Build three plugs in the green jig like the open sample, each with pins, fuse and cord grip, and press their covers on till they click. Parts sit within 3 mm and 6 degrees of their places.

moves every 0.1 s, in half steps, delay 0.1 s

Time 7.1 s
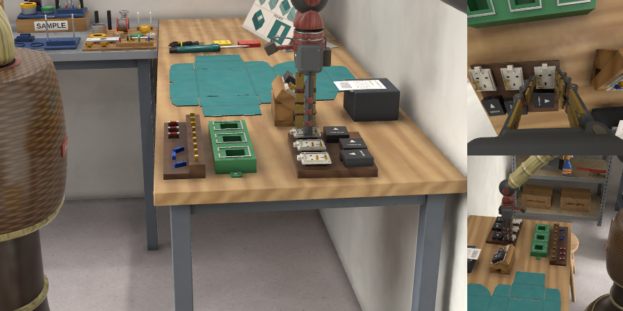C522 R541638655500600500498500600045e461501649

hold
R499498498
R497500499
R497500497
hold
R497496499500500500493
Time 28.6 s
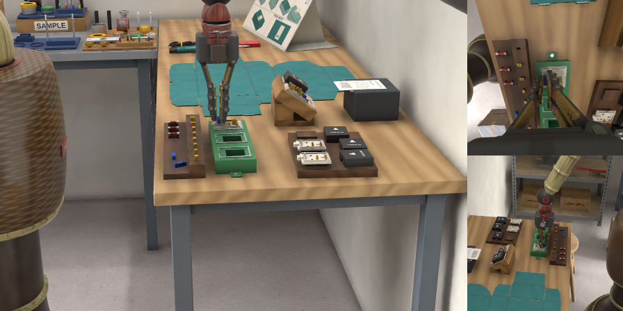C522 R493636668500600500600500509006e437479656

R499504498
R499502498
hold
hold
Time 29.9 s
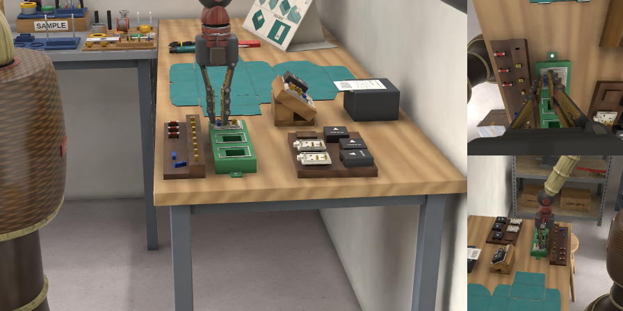C522 R493638668500600500600500509012e438480656

hold
R497486499
R496474499500500500518
R486468502
R470472510
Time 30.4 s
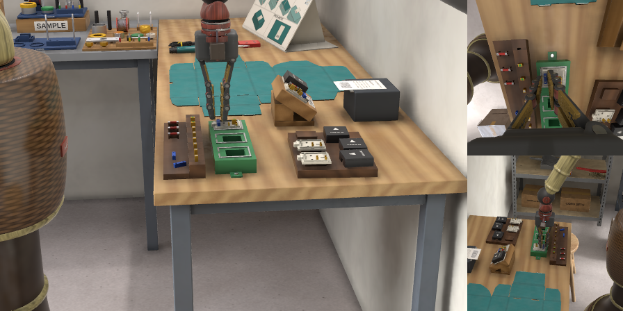C522 R492635668501600500600499509012e436478656

R448484521
R429498529
R422506531
R426506530
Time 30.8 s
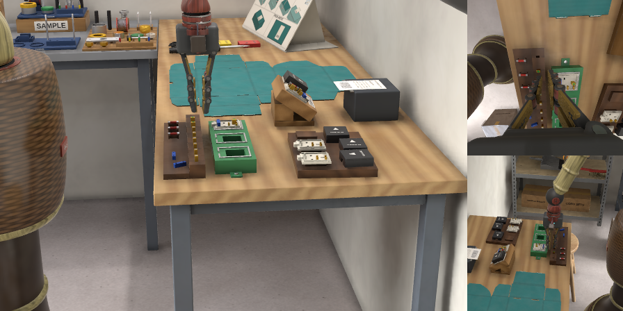C522 R482633672501600500600499509012e430474658

R438506524
R451506516
R468504510
R479502507
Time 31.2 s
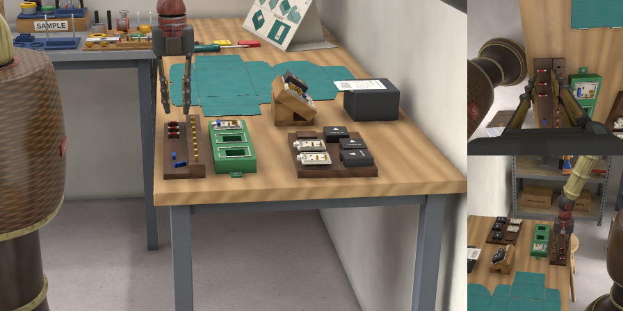C522 R468635678501600499600499509031e424472662

R488500502
hold
hold
hold
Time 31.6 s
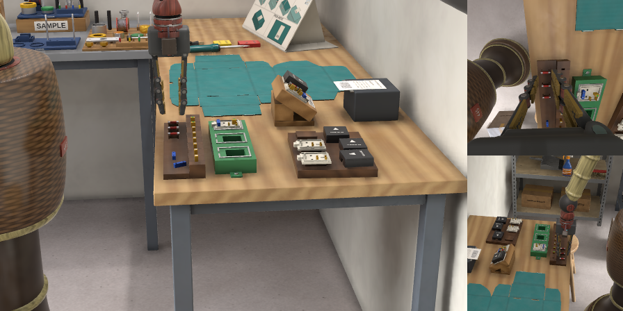C522 R466635679500600500600500509030e423472663

hold
R499514498
R499530496
R499532496
R499522498
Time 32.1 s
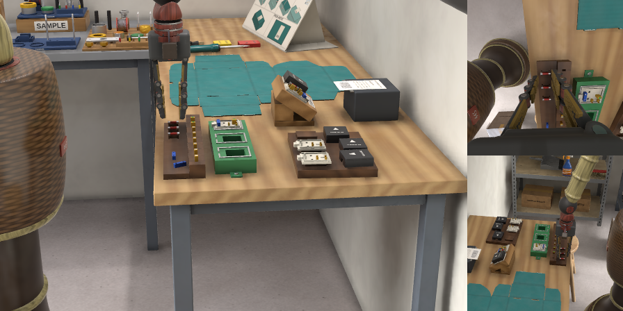C522 R466639679500600500600500509030e426475664

hold
R497500497
hold
R499498498500500500469
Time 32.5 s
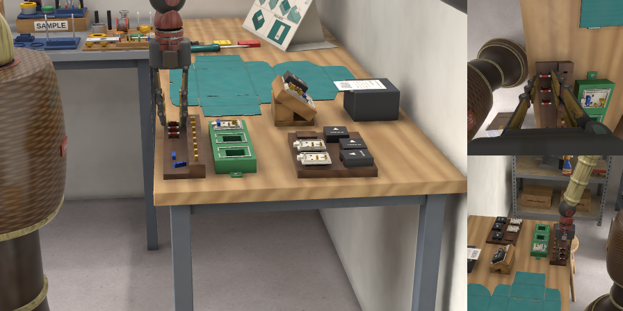C522 R466642679500600500600500509030e428477664

R500496500
hold
hold
hold
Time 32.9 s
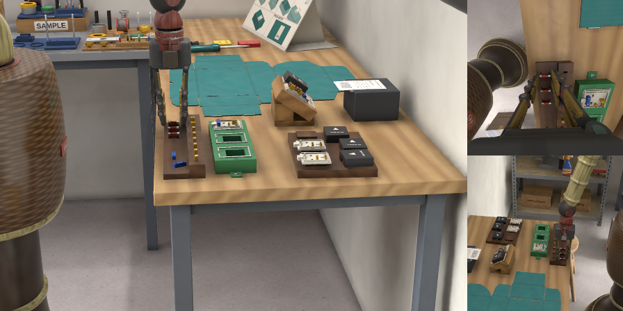C522 R466642679500600500600500509029e428477664

hold
hold
hold
hold
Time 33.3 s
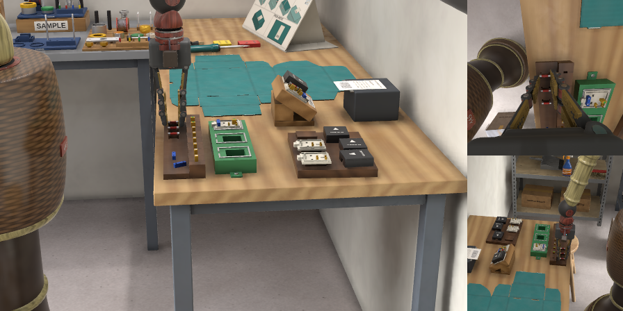C522 R466642679500600500600500509024e428477664

hold
R497472499
R501450496
R517450488
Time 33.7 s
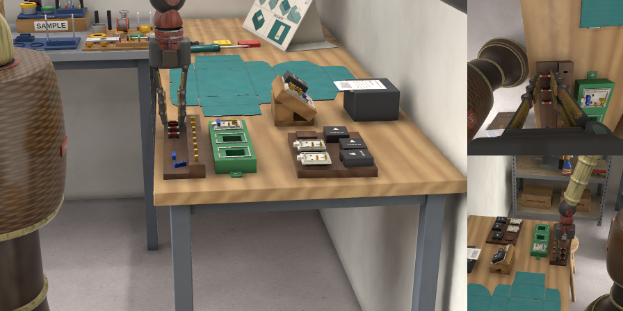C522 R466641679500600500600500509024e427475664

R538466480
R565484468
R587496457
R594502453
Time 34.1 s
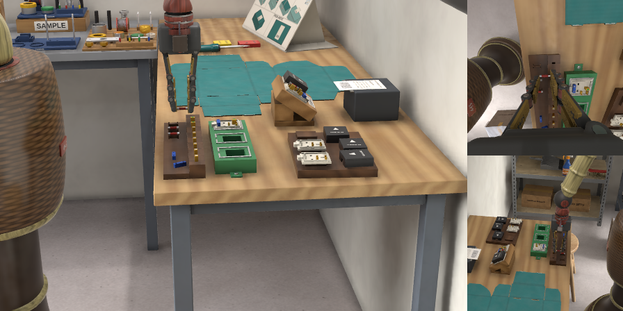C522 R474633675500600500600500509024e427472660

R590502454
R576500461
R561498468
R541498478
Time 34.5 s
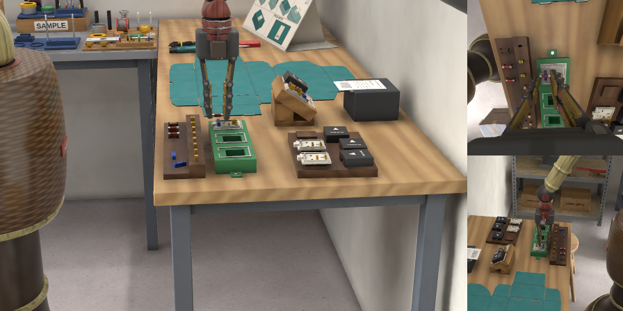C522 R494634665499600500600501509024e437478654

R523498486
R510498493
R503496497
hold
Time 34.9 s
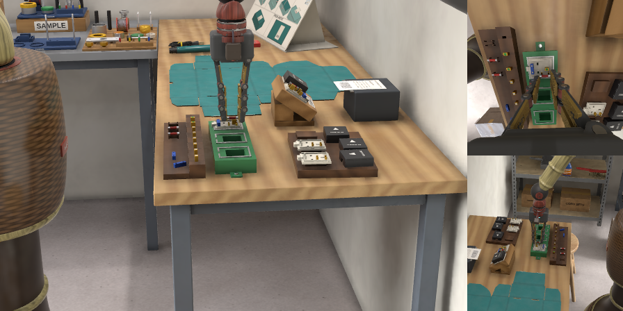C522 R501634662500600500600500509024e440480653

hold
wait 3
R497502499
R497508497
R497512497
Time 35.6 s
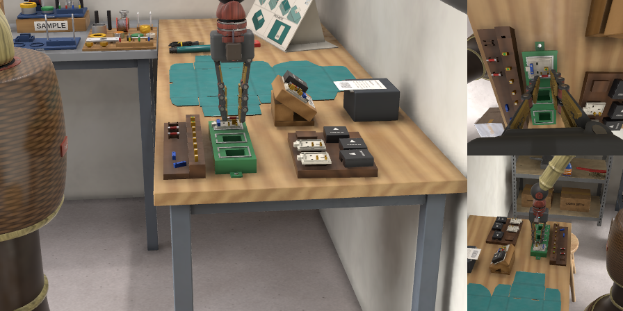C522 R501634662500600500600500509024e440481653

R497512497
R495512497
R495514497
R495514497
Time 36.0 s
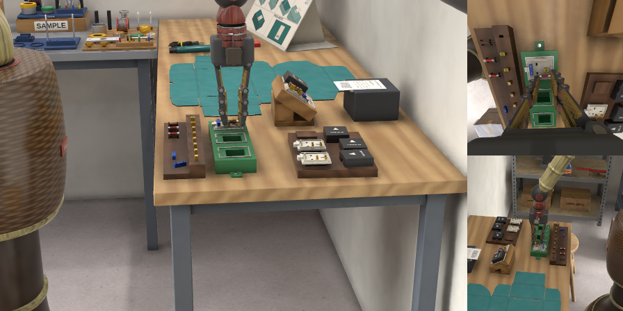C522 R501637662501600500600500509023e441482653

hold
hold
R495504497
R495500497
R495498497
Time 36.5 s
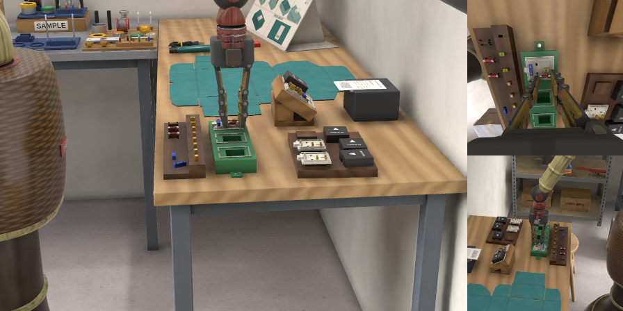C522 R501637662501600500600499509023e442482653

R495498497500502500510
R495498497500502500505
hold
hold
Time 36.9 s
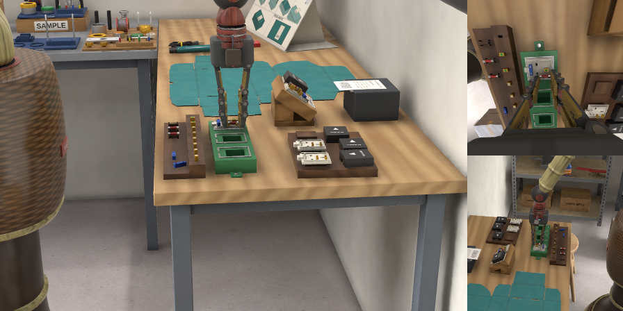C522 R501637662501600500600499508023e441482653

hold
hold
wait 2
R497488499
R497478499500494500488
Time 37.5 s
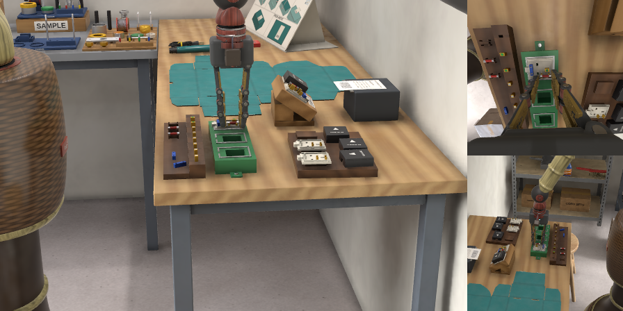C522 R501637662500600500600500508029e441482653

R491472499500472500500
R484474495500448500500
R475482493500436500500
R468492491501432502500
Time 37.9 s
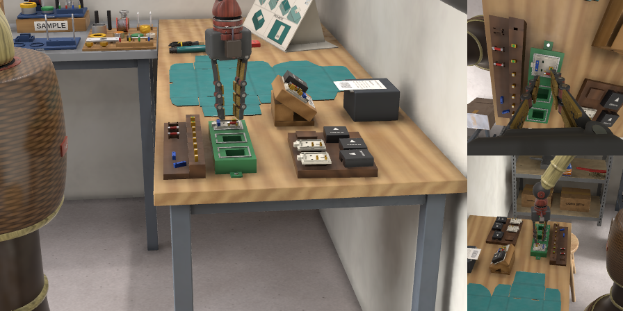C522 R498633662501600500594499534022e438479652

R466498492501432502500
R465500490500432500500
R466500492500430500500
R464500493500430500500
